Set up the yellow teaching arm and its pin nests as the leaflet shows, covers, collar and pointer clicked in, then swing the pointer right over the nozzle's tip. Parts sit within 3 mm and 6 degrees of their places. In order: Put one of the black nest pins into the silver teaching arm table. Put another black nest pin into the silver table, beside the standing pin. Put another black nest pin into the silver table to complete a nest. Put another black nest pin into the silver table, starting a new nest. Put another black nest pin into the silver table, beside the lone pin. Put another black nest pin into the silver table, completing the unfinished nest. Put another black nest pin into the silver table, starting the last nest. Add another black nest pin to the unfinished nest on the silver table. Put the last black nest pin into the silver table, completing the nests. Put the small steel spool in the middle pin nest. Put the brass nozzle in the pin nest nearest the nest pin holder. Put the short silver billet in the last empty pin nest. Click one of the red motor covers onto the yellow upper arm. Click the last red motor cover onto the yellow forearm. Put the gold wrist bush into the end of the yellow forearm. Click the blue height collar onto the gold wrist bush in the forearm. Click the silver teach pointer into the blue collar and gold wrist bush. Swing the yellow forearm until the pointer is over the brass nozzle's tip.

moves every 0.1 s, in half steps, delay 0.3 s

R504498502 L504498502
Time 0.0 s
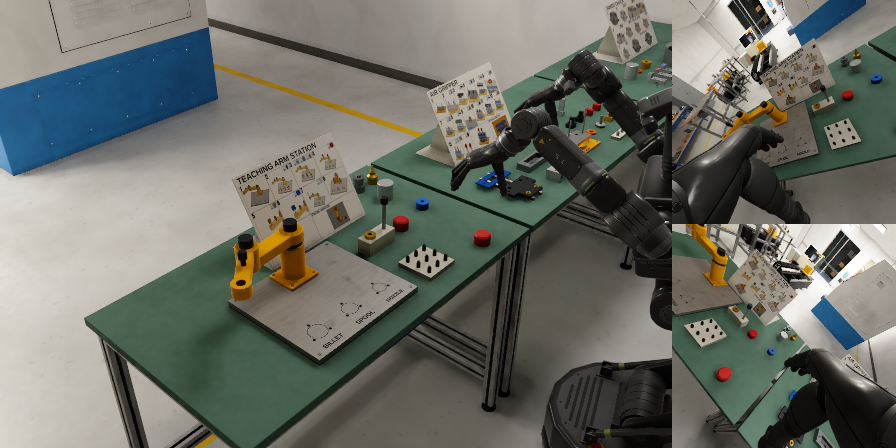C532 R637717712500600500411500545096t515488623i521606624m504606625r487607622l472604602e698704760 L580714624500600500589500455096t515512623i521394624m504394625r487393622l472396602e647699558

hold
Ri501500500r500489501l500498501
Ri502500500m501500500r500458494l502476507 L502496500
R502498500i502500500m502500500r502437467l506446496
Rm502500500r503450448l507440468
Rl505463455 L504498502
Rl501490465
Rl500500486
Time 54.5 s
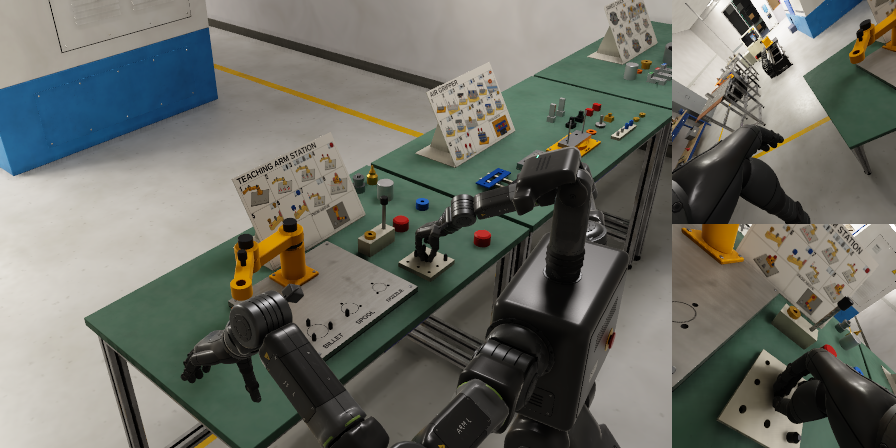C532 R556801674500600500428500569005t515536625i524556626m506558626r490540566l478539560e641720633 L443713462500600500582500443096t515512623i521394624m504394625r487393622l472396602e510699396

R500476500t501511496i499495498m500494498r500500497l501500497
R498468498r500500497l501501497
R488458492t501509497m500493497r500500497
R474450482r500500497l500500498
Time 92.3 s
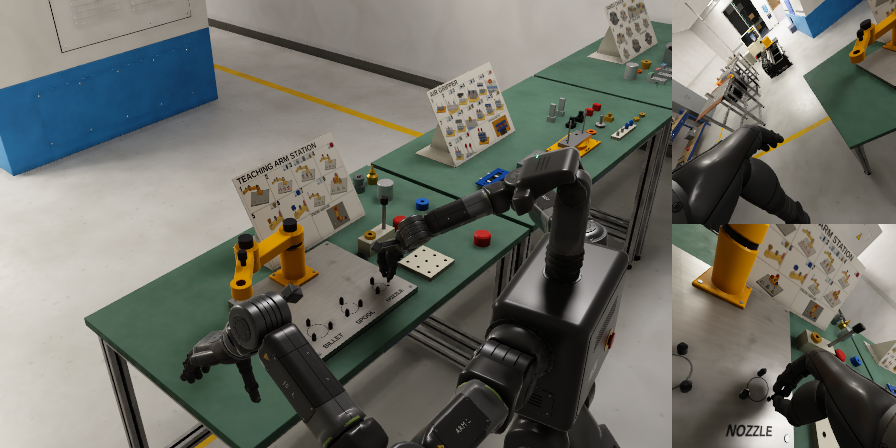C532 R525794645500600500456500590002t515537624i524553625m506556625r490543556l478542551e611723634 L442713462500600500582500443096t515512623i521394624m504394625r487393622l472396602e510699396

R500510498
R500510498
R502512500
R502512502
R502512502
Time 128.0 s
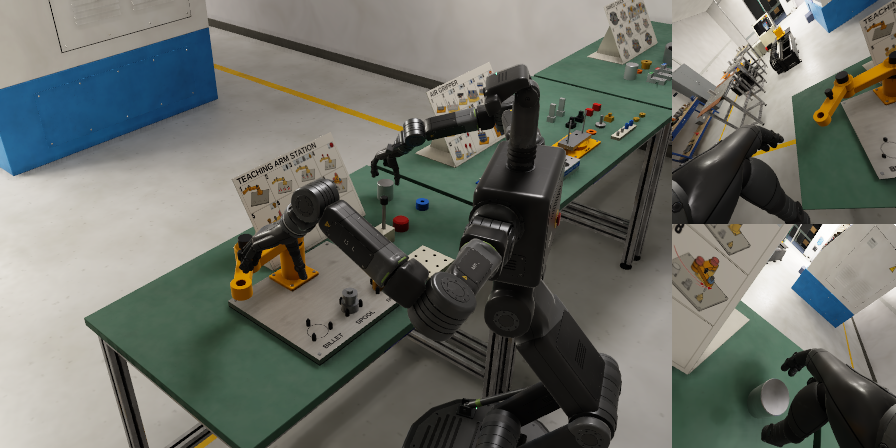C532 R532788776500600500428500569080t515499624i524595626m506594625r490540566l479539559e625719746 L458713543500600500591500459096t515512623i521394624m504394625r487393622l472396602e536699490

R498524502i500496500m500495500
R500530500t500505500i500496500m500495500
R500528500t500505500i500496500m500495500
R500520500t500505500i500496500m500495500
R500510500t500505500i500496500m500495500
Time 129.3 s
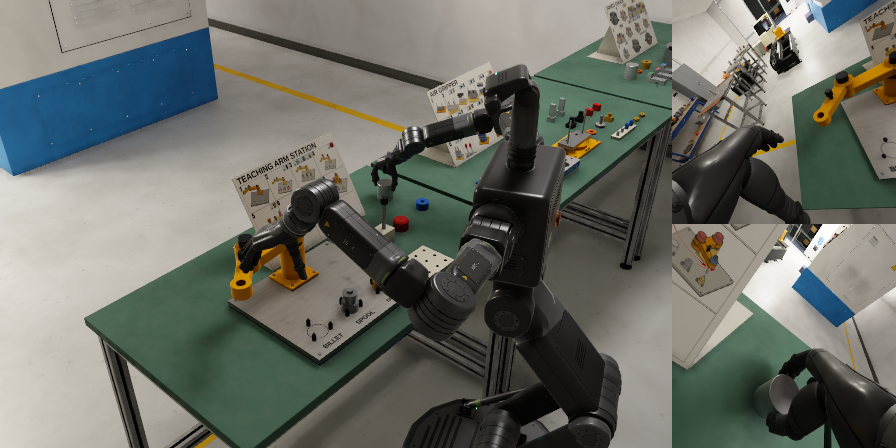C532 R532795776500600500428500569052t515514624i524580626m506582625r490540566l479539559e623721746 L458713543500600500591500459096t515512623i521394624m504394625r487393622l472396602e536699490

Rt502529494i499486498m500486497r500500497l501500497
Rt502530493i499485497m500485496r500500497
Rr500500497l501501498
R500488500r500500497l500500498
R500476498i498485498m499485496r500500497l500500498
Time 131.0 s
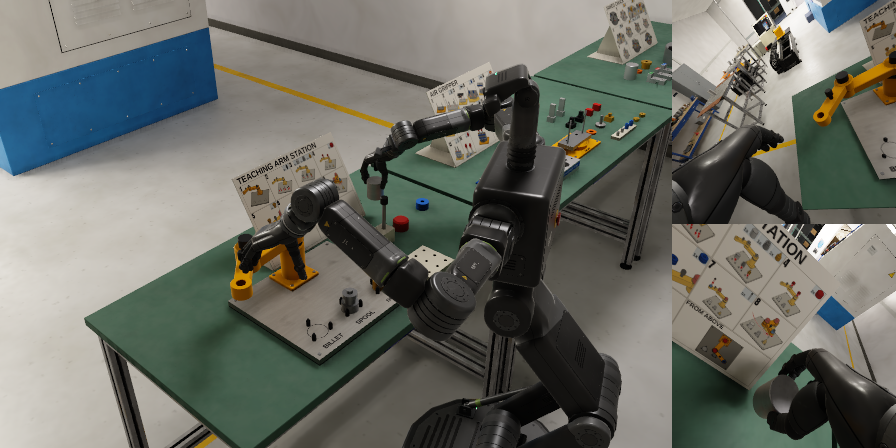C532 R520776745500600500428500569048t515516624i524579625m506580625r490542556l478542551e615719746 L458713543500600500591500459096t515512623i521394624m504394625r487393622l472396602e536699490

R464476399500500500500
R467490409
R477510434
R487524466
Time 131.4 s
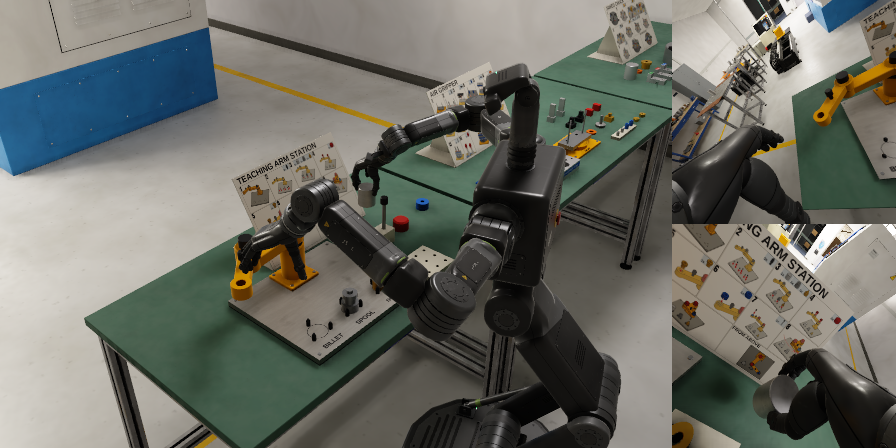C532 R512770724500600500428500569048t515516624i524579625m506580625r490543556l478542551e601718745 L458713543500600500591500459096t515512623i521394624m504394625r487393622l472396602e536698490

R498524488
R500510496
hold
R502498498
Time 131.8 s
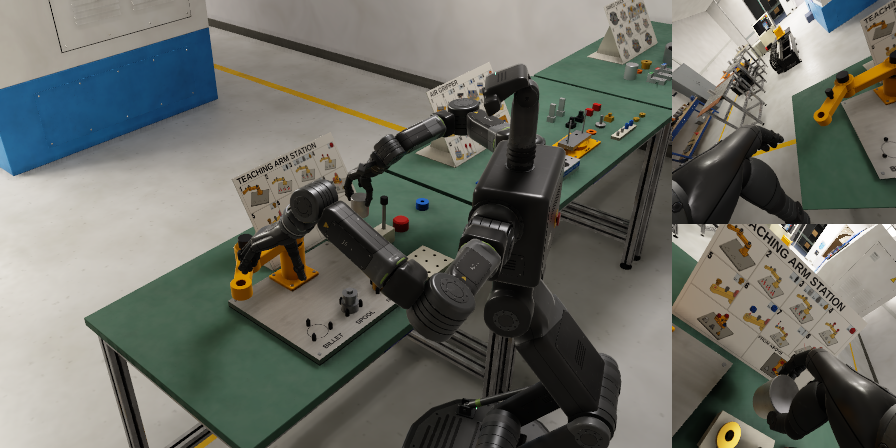C532 R507772710500600500428500569048t515516624i524579625m506580625r490543556l478542551e589719741 L458714543500600500591500459096t515512623i521394624m504394625r487393622l472396602e536699490

hold
hold
hold
hold
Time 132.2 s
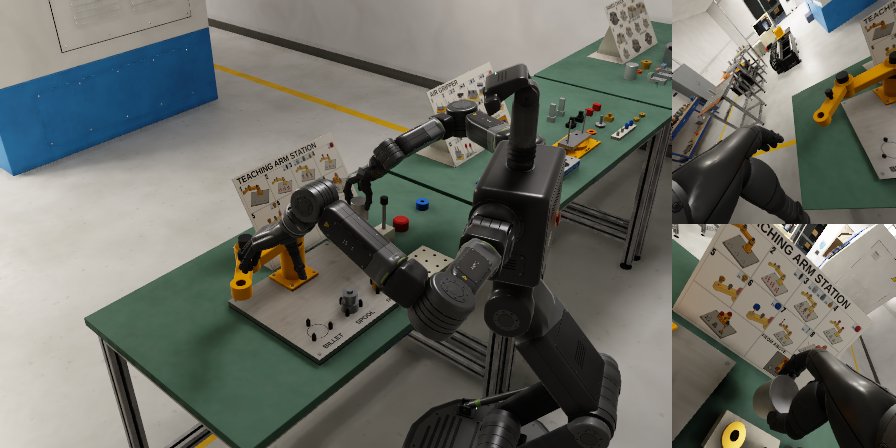C532 R507773709500600500428500569048t515516624i524579625m506580625r490543556l478542551e588720741 L458713543500600500591500459096t515512623i521394624m504394625r487393622l472396602e536699490

R504496502
R506496504
hold
hold
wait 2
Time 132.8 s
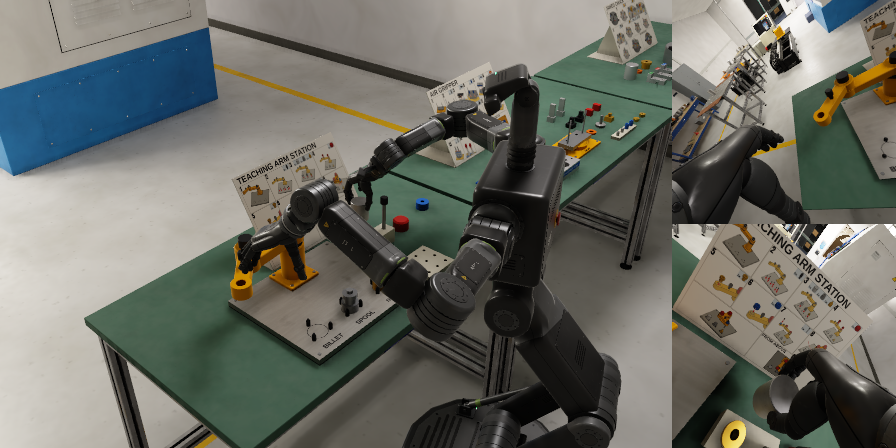C532 R507774710500600500428500569048t515516624i524579625m506580625r490543556l478542551e588720741 L458714543500600500591500459096t515512623i521394624m504394625r487393622l472396602e536699490

B499505502
B498514505
B496526509
B494536512
B492545516
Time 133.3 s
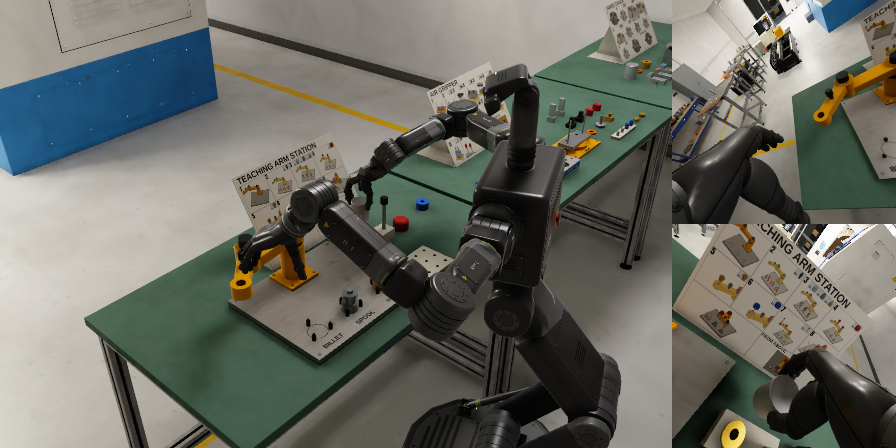C532 R507774709500600500428500569048t515516624i524579625m506580625r490543556l478542551e588720740 L458713543500600500591500459096t515512623i521394624m504394625r487393622l472396602e536699490

R500492492 B490552518
B489556520
B488560521
B489561522
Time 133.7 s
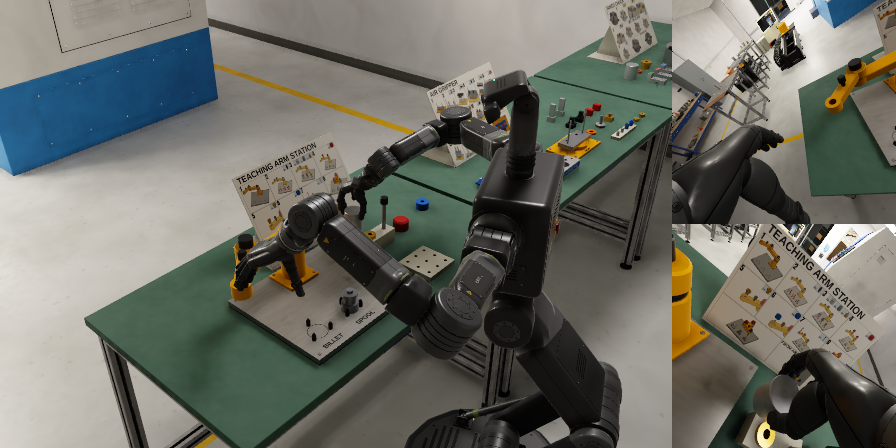C532 R500774693500600500426500567048t515516624i524579625m506580625r490543556l478542551e580720726 L457713525500600500593500462096t515512623i521394624m504394625r487393622l472396602e537699474

B489562522
B489559520
B490555519
B491548517
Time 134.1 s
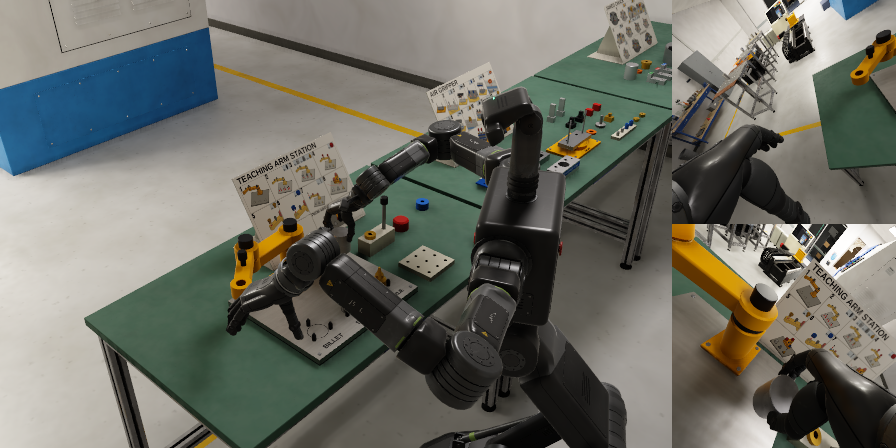C532 R490774662500600500422500562048t515516624i524579625m506580625r490543556l478542551e568720701 L457713492500600500595500468096t515512623i521394624m504394625r487393622l472396602e540699446

B493540515
B494532511
B496522508
B498511504
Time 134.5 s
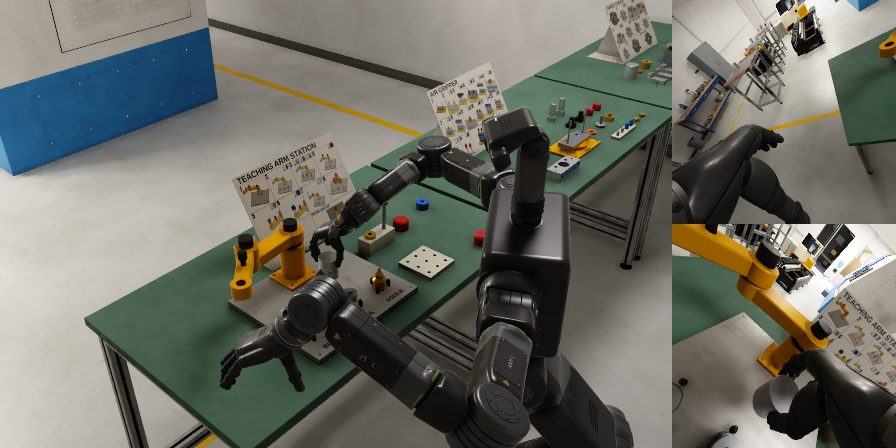C532 R482773632500600500418500558048t515516624i524579625m506580625r490543556l478542551e558720677 L459714460500600500596500473096t515512623i521394624m504394625r487393622l472396602e544698421

hold
hold
hold
hold
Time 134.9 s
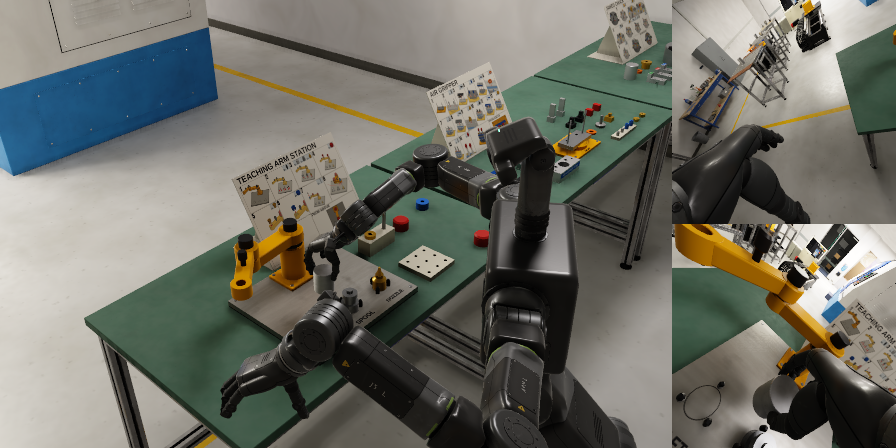C532 R480773620500600500417500556048t515516624i524579625m506580625r490543556l478542551e555720666 L461714448500600500597500476096t515512623i521394624m504394625r487393622l472396602e547698410

hold
hold
hold
hold
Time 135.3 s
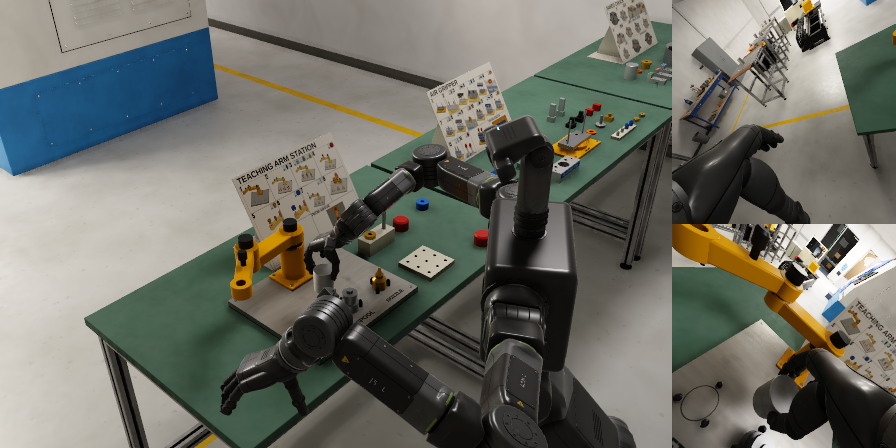C532 R480774621500600500417500556048t515516624i524579625m506580625r490543556l478542551e554720666 L460713449500600500597500475096t515512623i521394624m504394625r487393622l472396602e546699410

R498506480
R493516454
R487530422
R483534410
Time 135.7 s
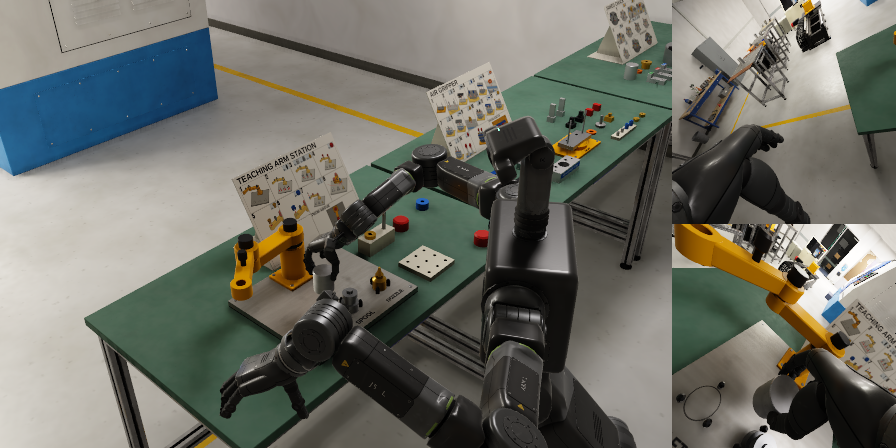C532 R479773621500600500417500556048t515516624i524579625m506580625r490543556l478542551e554720666 L460714448500600500597500476096t515512623i521394624m504394625r487393622l472396602e546699410

R483532416
R489524438
R495512466
R500504484
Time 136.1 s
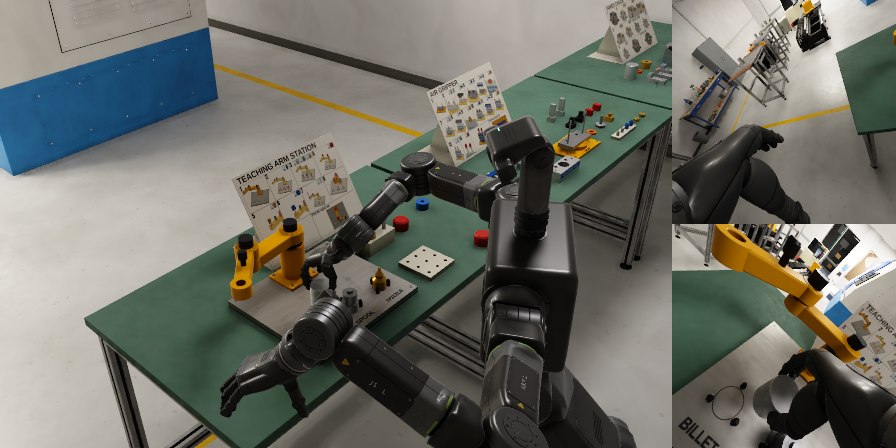C532 R477779608500600500417500556048t515516624i524579625m506580625r490543556l478542551e545724659 L460713448500600500597500476096t515512623i521394624m504394625r487393622l472396602e546699410

hold
hold
hold
R502496500
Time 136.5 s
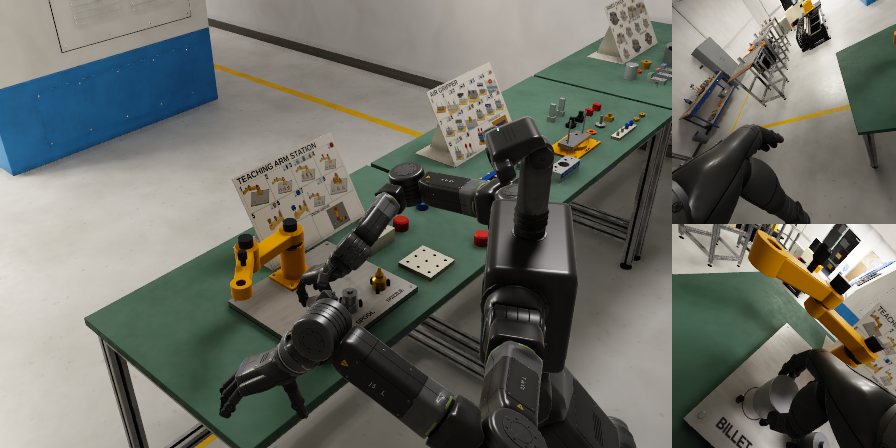C532 R475783599500600500417500556048t515516624i524579625m506580625r490543556l478542551e538726652 L460714448500600500597500475096t515512623i521394624m504394625r487393622l472396602e546698410

R502498496
R500500494
R500502492
R500504494500502500500
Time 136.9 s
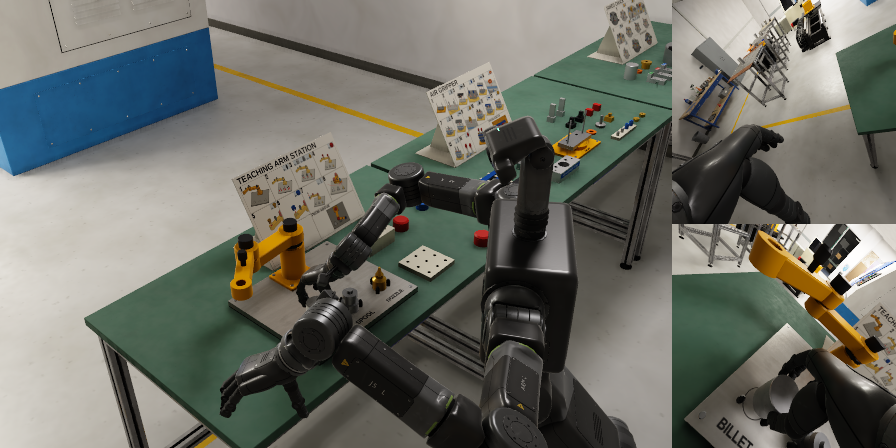C532 R475783599500600500417500556048t515516624i524579625m506580625r490543556l478542551e538726652 L460714448500600500597500475096t515512623i521394624m504394625r487393622l472396602e546699410

R502506496
R502506500
R502508502
R502508502
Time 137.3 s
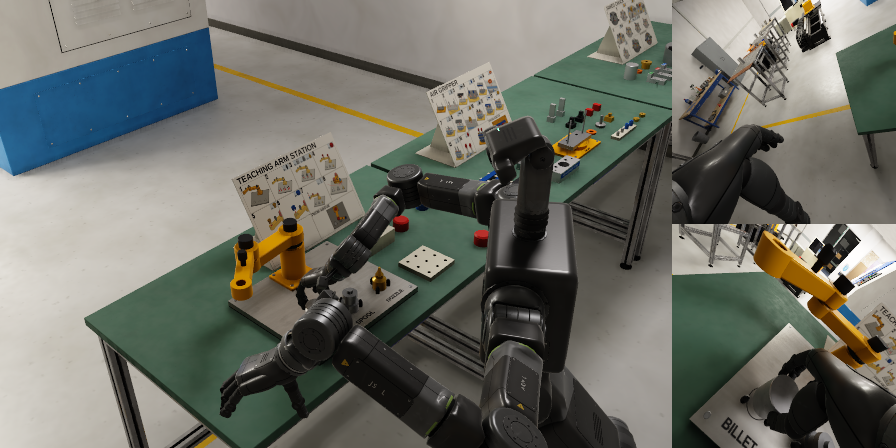C532 R475784597500600500417500556048t515516624i524579625m506580625r490543556l478542551e537727651 L460714448500600500597500476096t515512623i521394624m504394625r487393622l472396602e546699410

R502508502
R502508502
R502510502
R502510500
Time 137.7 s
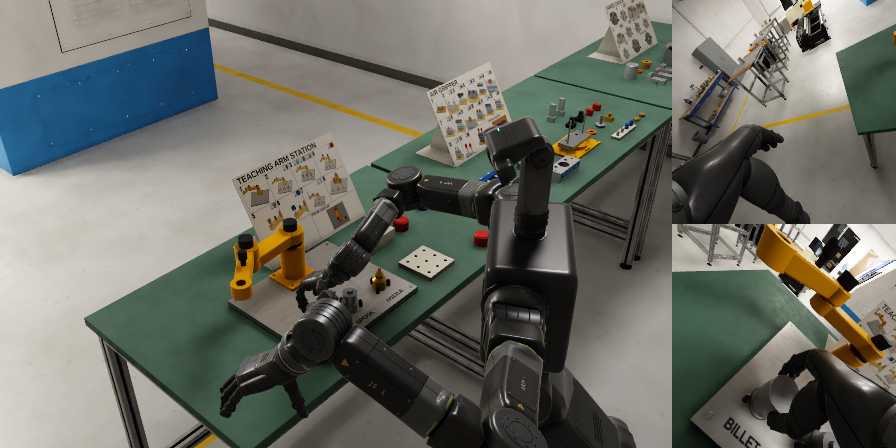C532 R475787597500600500417500556048t515516624i524579625m506580625r490543556l478542551e537728650 L460714448500600500597500475096t515512623i521394624m504394625r487393622l472396602e546698410

R502508500
R502506502
R502504502
hold
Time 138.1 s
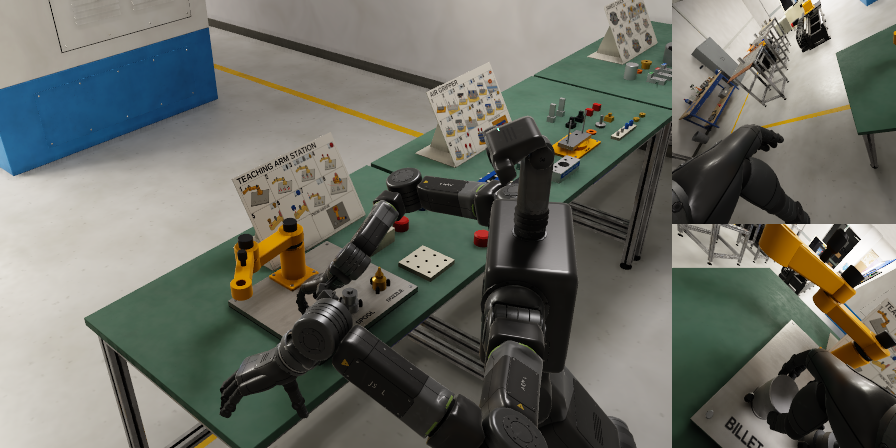C532 R475789597500600500417500556048t515516624i524579625m506580625r490543556l478542551e537730650 L460714448500600500597500475096t515512623i521394624m504394625r487393622l472396602e546698410

hold
hold
R502504502t501518497i499491499m501490498
Rt500503500i500498500m500498500
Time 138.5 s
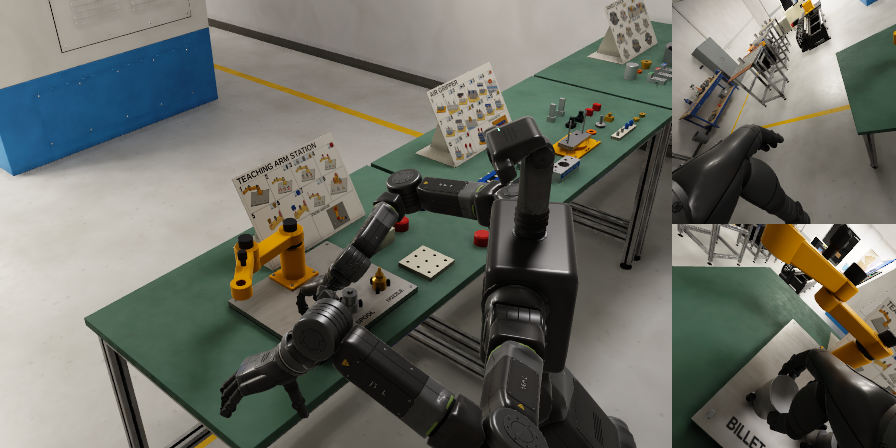C532 R474790597500600500417500556049t515515624i524579625m506580625r490543556l478542551e537730650 L460713448500600500597500475096t515512623i521394624m504394625r487393622l472396602e546698410

Rt500499500i500501500m500501500
Rt500499500i500502500m500502500
Rt500499500i500502500m500502500
Rt500498500i500502500m500502500
R502492502t500492500i500507500m500507500r500499502l500499502
R502482502t500488500i500512500m500512500r500499504l500499503
R502468502i500509500m500509500r500497505l501498506
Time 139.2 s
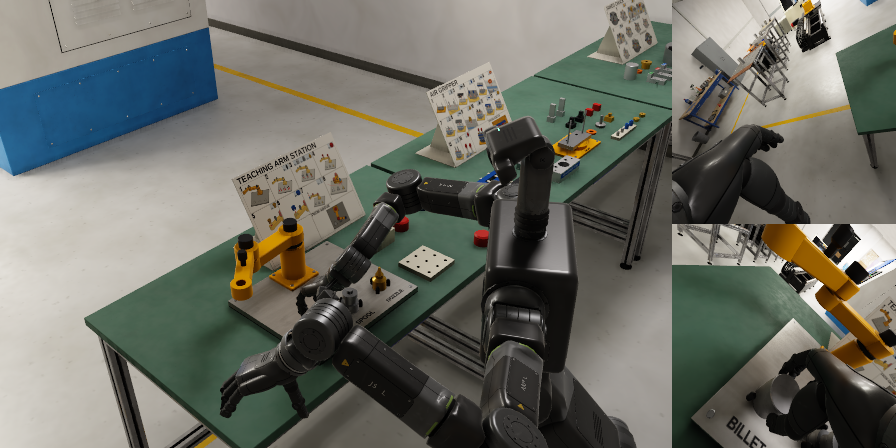C532 R475791597500600500417500556054t515513625i524581626m506582625r490543556l478542551e537731650 L460714448500600500597500475096t515512623i521394624m504394625r487393622l472396602e546699410

R502456504m500503500r500499506l500500504
R502438512l500500502
R504426526r500501503l500500502
R509428556500502500500r500500502
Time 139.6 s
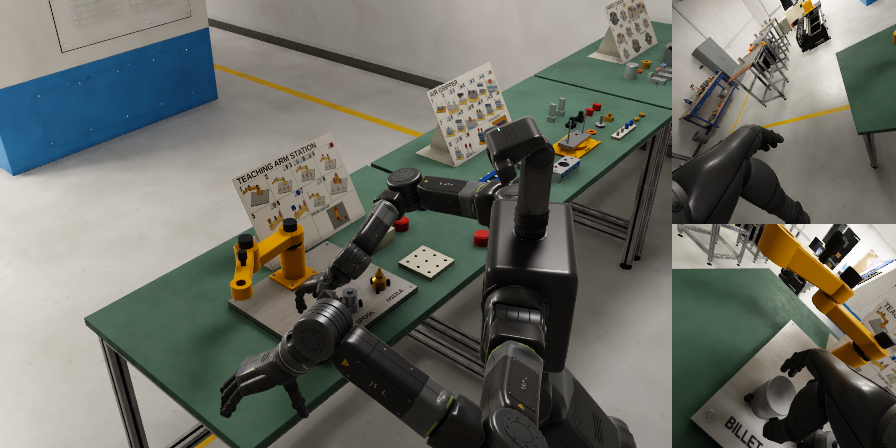C532 R475787597500600500417500556076t515502625i524592626m506593625r490540561l478540555e537729650 L460714448500600500597500475096t515512623i521394624m504394625r487393622l472396602e546698410

R515444588500504500500r500500502
R518468610500504500500l501500501
R522484618500504500500
R526496618500506500500l500500501
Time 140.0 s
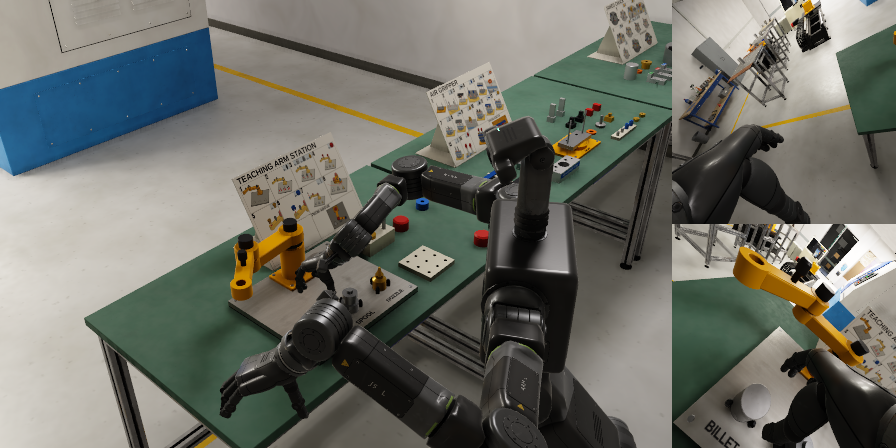C532 R476774604500600500418500557077t515501625i524592626m506592625r490540565l478540558e540722655 L460714448500600500597500475096t515512623i521394624m504394625r487393622l472396602e546698410

R530498620500508500500
R536500617500508500500l500499501
R542500615500508500500
R546500613500508500500
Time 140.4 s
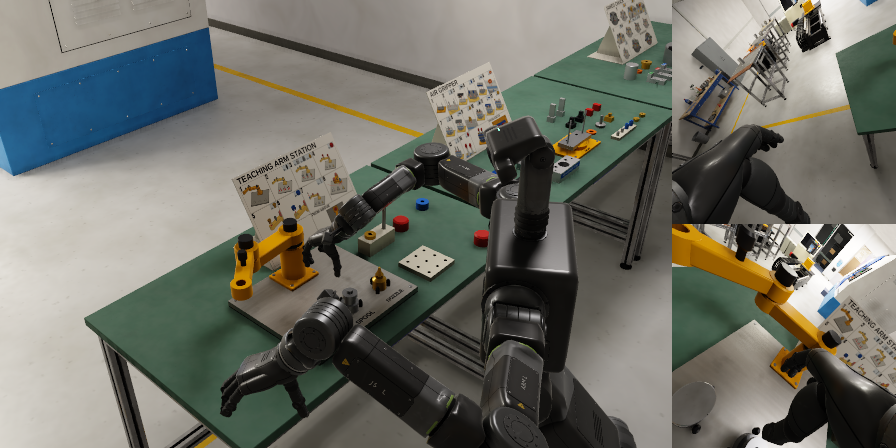C532 R480771627500600500420500560077t515501625i524592626m506592625r490540566l478540559e555719666 L460713448500600500597500475096t515512623i521394624m504394625r487393622l472396602e546699410

R548500613500510500500
R550500613500510500500
R552500611500510500500
R554500611500510500500
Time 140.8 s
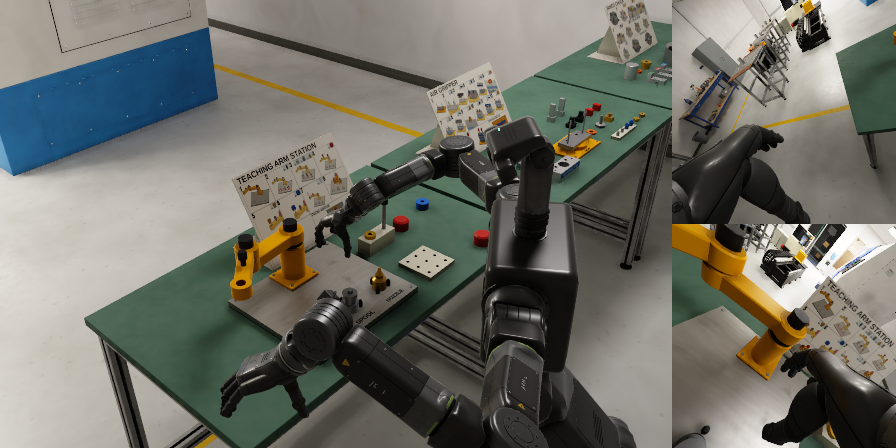C532 R488771649500600500423500564077t515501625i524592626m506592625r490540566l478539560e573718674 L461713448500600500597500476096t515512623i521394624m504394625r487393622l472396602e546699410

R556500609500510500500
R560500607500510500500
R560500605500510500500
R562500605500510500500
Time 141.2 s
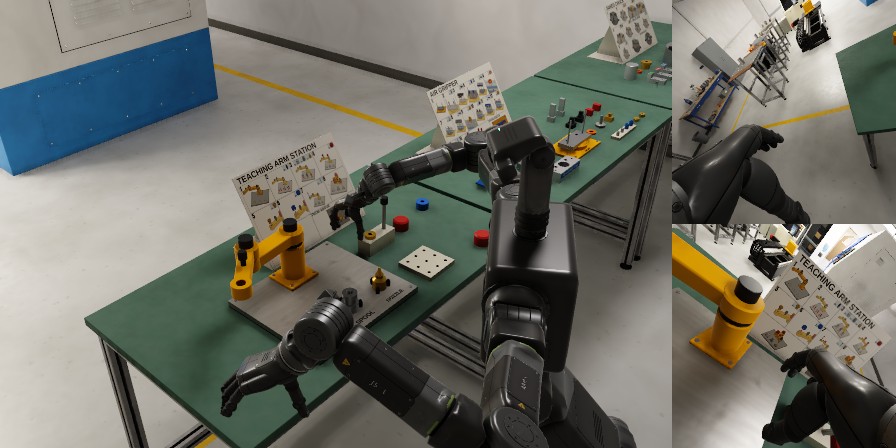C532 R498772671500600500428500569077t515501625i524592626m506592625r490540566l478539560e590717677 L461713448500600500597500475096t515512623i521394624m504394625r487393622l472396602e546699410

R564500603500510500500
R568500599502510500500
R572500597502510500500
R578500595500508500500
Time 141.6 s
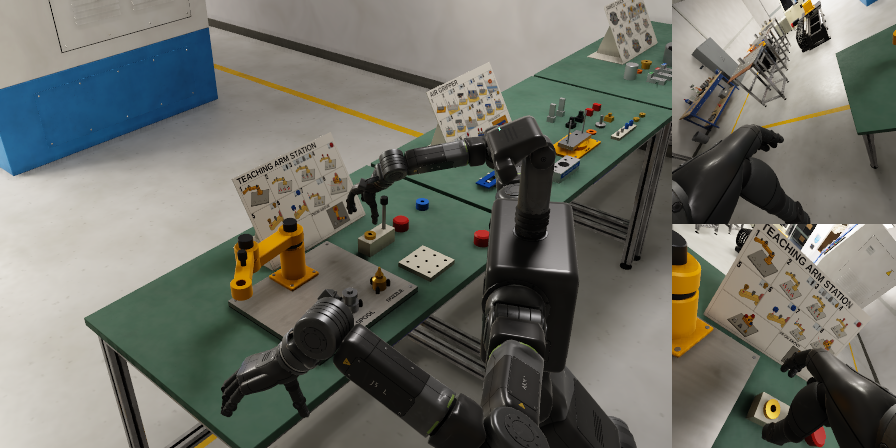C532 R511772692500600499433500574077t515501625i524592626m506592625r490540566l478539560e605715677 L461713448500600500597500475096t515512623i521394624m504394625r487393622l472396602e546699410

R579504589500506500500
R579520585500506500500e546498487 Le500498500
R573542577500506500500
R557570561500506500500
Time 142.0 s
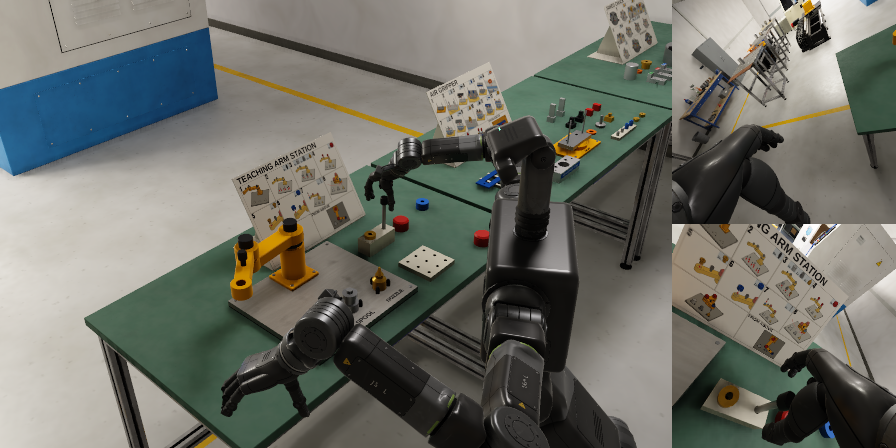C532 R525772711500600500437500578077t515501625i524592626m506592625r490540566l478539560e616713675 L461713449500600500597500475096t515512623i521394624m504394625r487393622l472396602e546699410

R543590543
R522588522502502500500
R510568510502502500500
R500540500
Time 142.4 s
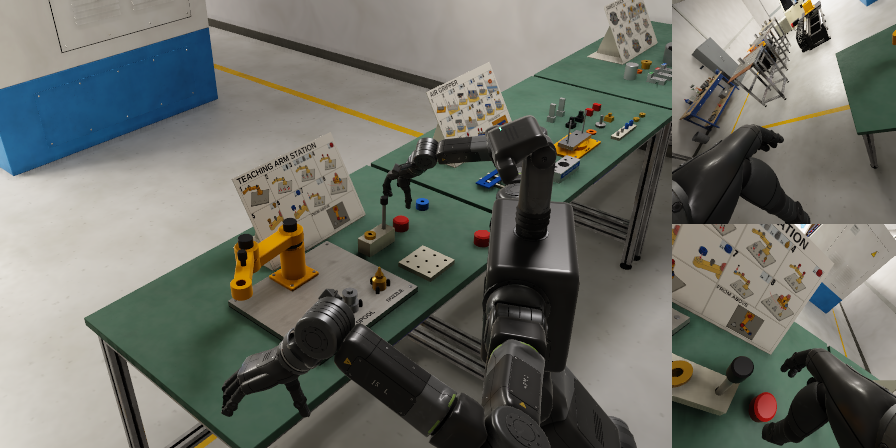C532 R539782725500600499440501580077t515501625i524592626m506592625r490540566l478539560e622713673 L461713449500600500597500475096t515512623i521394624m504394625r487393622l472396602e546698410

R498518500
hold
hold
hold
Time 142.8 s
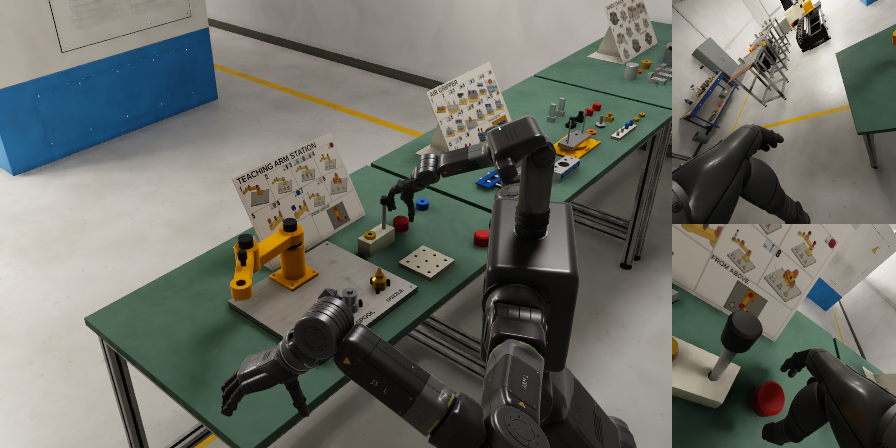C532 R541794727500600500441500581077t515501625i524592626m506592625r490540566l478539560e619713674 L461713449500600500597500475096t515512623i521394624m504394625r487393622l472396602e546698410

hold
hold
R496498498
R494498496
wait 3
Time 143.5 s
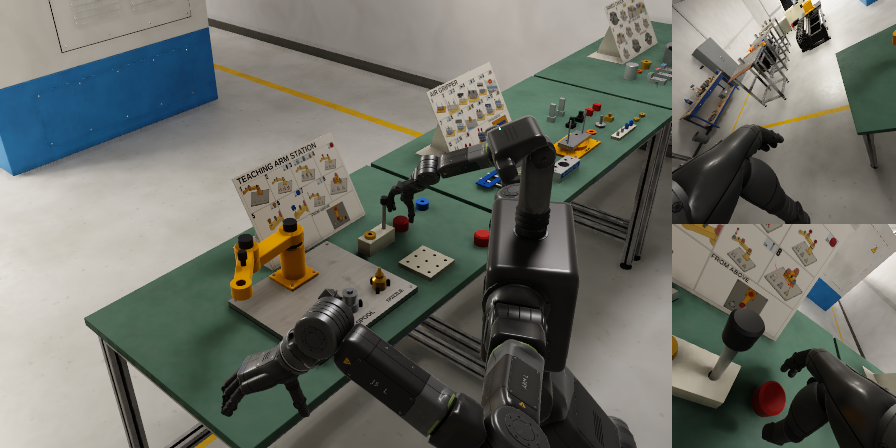C532 R541795727500600500441500581077t515501625i524592626m506592625r490540566l478539560e619713674 L461713449500600500597500475096t515512623i521394624m504394625r487393622l472396602e546698410

R500508500t500503500i500497500m500496500
R500516500t500504500i500496500m500495500
R500526500t500504500i500496500m500495500
R498532500t500504500i500496500m500495500
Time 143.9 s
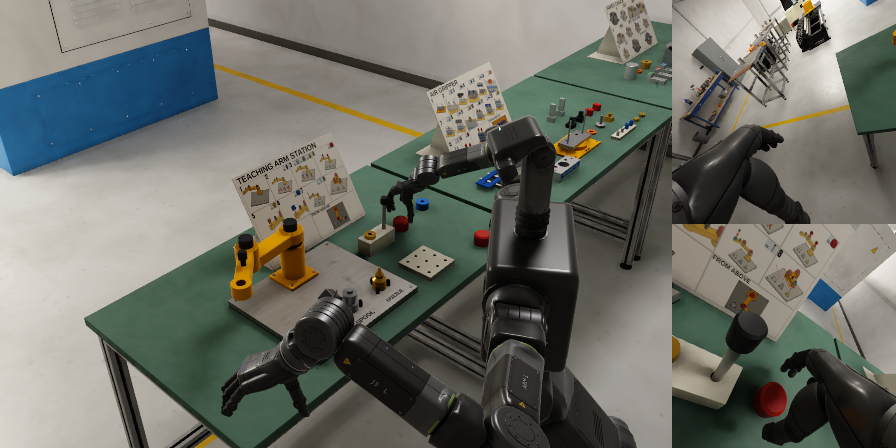C532 R540795727500600500441500581076t515501625i524592626m506592625r490540566l478539560e619713674 L461713449500600500597500475096t515512623i521394624m504394625r487393622l472396602e546698410

R498530500t500504500i500496500m500495500
R500522500t500504500i500496500m500495500
R498510500t500504500i500496500m500495500
R500504500t500504500i500496500m500495500
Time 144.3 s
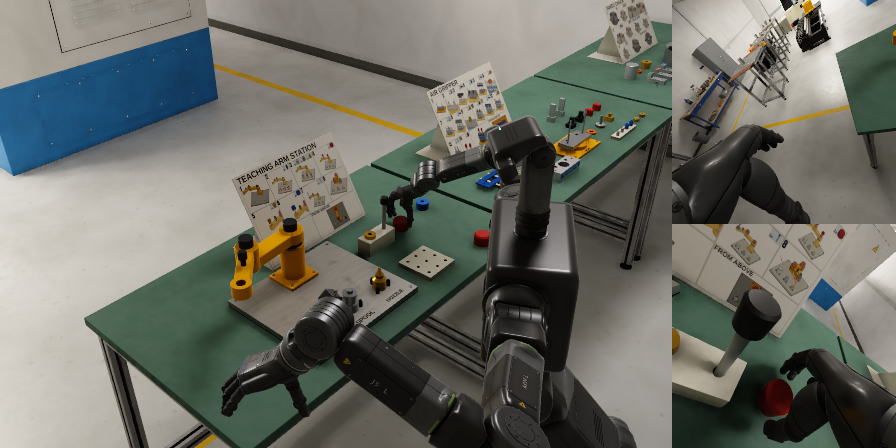C532 R541800727500600500441500581065t515506625i524587626m506585625r490540566l478539560e617714675 L461713449500600500597500476096t515512623i521394624m504394625r487393622l472396602e546698410

Rt500504500i500495500m500495500
Rt500504500i500495500m500495500
Rt500504500i500495500m500495500
Rt500504500i500495500m500495500
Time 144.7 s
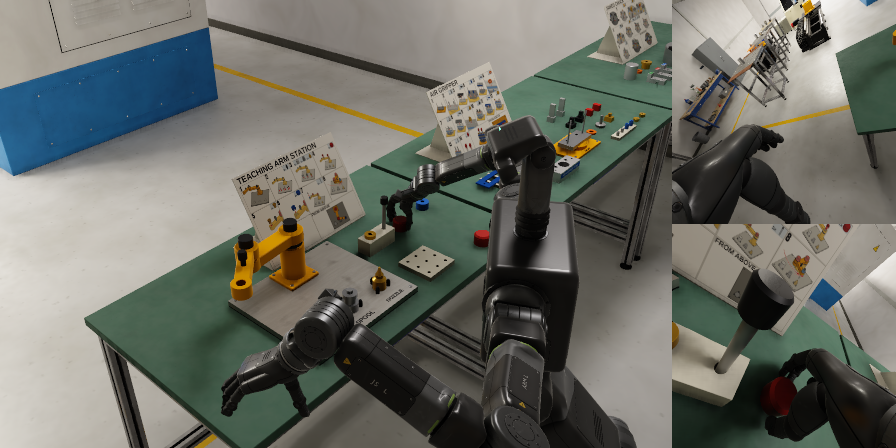C532 R540802727500600500441500581055t515510625i524582626m506579625r490540566l478539560e615715675 L461713449500600500597500475096t515512623i521394624m504394625r487393622l472396602e546698410

Rt500499500i500494500m501500500
Ri500494500
Rt500506500i500498500m500496499
Rt501520497i499494498m499490497r500500498l501501498
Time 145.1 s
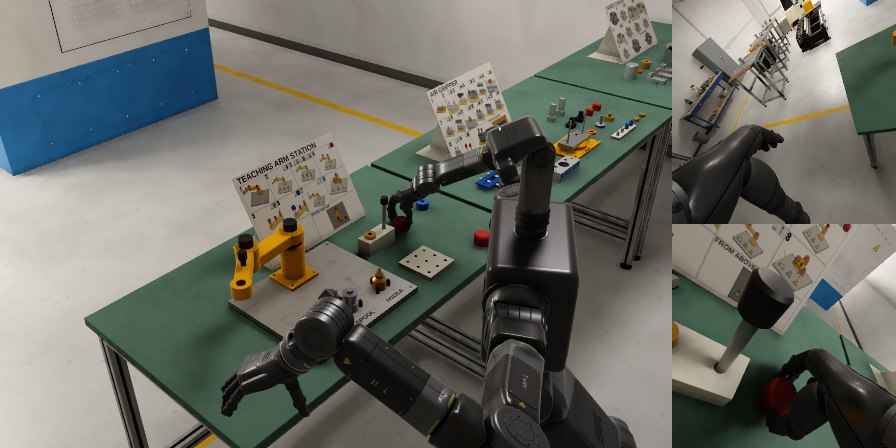C532 R541802727500600500441500581048t515513625i524576626m506575626r490540566l478539560e615715675 L461713449500600500597500475096t515512623i521394624m504394625r487393622l472396602e546698410

Rt502531494i498488497m499486496r500500497
R498498500t503533492i498485496m500484495l501500497
R498488500t503533491i498483496m500483494r500500497l500500497
R498474500r500500497
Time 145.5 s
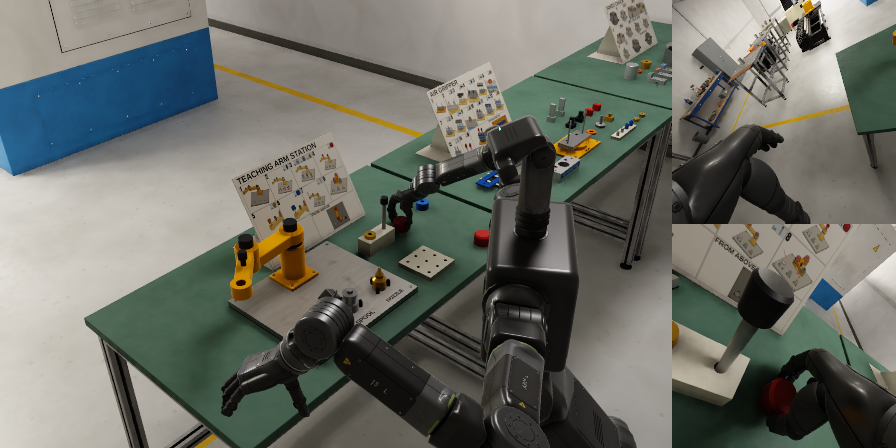C532 R541802727500600500441500581045t515514624i524574625m506574625r490540565l479539558e615715675 L461713449500600500597500475096t515512623i521394624m504394625r487393622l472396602e546698410

R498450498r500500497l500500498
R498428498t502532492r500500497l501501498
R496406498
R494394496500498500500t501525495i499487497m500486496r500501497l500501498
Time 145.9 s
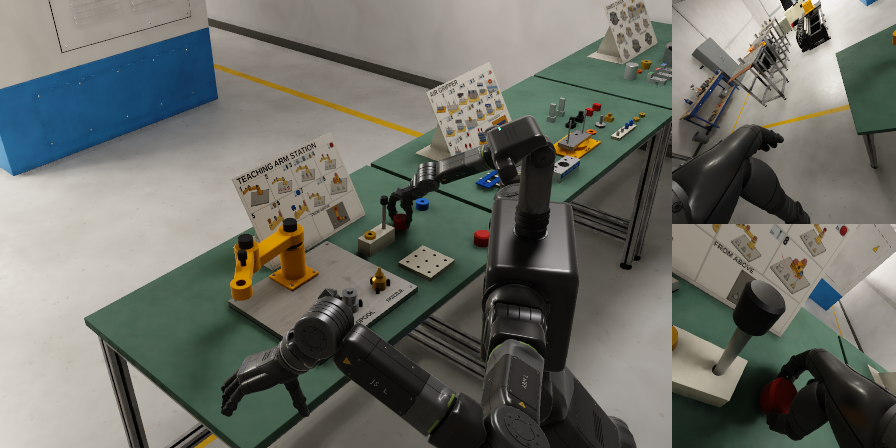C532 R541800727500600500441500581044t515515624i523573625m506574625r490540561l479540555e616714675 L461713449500600500597500475096t515512623i521394624m504394625r487393622l472396602e546698410

R490384492l500500498e530498492
R486384488498496500500l500501498
R478386482498496500500r499501499
R472390478500496498500t502529493i498487497m499485495l500501499
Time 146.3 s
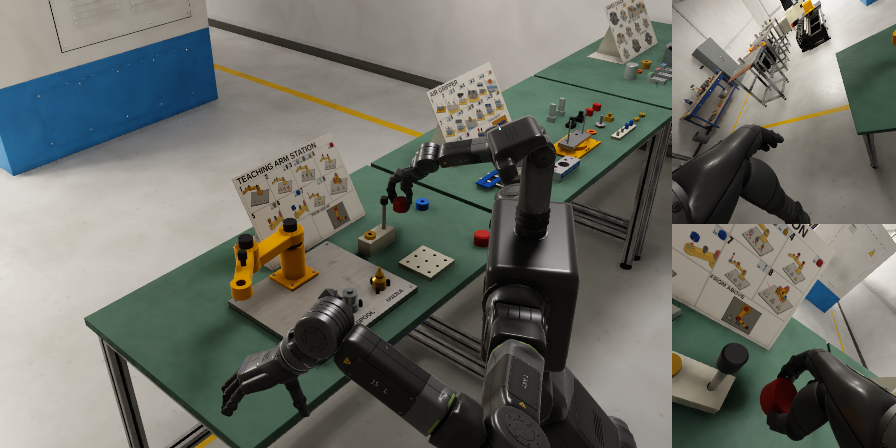C532 R540781726500600501440499580044t515515624i524573625m506574625r490541558l479541553e622712673 L461713449500600500597500476096t515512623i521394624m504394625r487393622l472396602e546698410

R459400469500496498500t503532492i498485497m499484495r500501499
R447416459500496500500t503533492m499483495r500502499
R431442445500494500500
R421468437500494500500i498484496
